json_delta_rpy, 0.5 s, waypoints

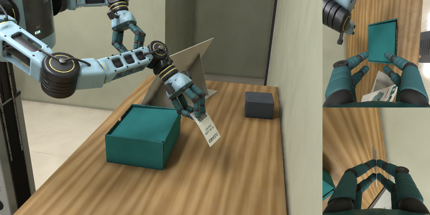R 660 -159 193, 64 -30 -71, 64 -30 71, 0, tips 19 -6 130, 19 6 130, -19 6 131, -19 -6 131. L 417 39 328, 35 -39 -85, -90 10 -42, 33, tips 19 25 131, 19 -25 131, -19 -25 131, -19 25 131. Base. Camera 681 -1149 636, -12 91 -40, 99 14 1

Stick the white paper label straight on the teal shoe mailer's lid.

{"right": {"position": {"x": 0.1, "y": 0.6, "z": 0.1}, "rotation": {"roll": -0.2, "pitch": 0.0, "yaw": -0.1}, "thumb": {"thumb_x": 0.0, "thumb_y": 5.5, "thumb_z": -2.5}, "index": {"index_x": 0.0, "index_y": -9.5, "index_z": -4.6}, "middle": {"middle_x": 0.0, "middle_y": -14.3, "middle_z": -7.3}, "ring": {"ring_x": 0.0, "ring_y": 14.0, "ring_z": -7.3}}, "left": {"position": {"x": 0.2, "y": 0.7, "z": -0.1}, "rotation": {"roll": -0.2, "pitch": 0.0, "yaw": 0.0}, "index": {"index_x": 0.0, "index_y": -0.1, "index_z": 0.0}, "middle": {"middle_x": 0.0, "middle_y": -0.3, "middle_z": -0.4}, "ring": {"ring_x": 0.0, "ring_y": 0.0, "ring_z": -0.1}}, "base": {"forward": -71.5, "left": -49.6, "turn_left": -6.8}}
